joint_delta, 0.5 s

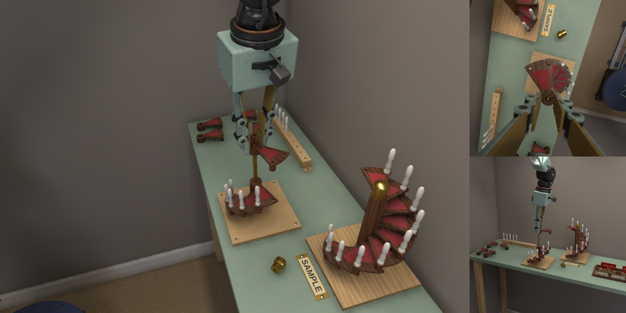R joints 8 45 92 11 46 69, 864 -70 232, -1 14 -99, -100 -10 0, 27. Torso joints 270. Base. Camera 696 -617 652, 17 76 -63, 96 -27 -7

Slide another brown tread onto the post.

R500518505504477494473 B500500500
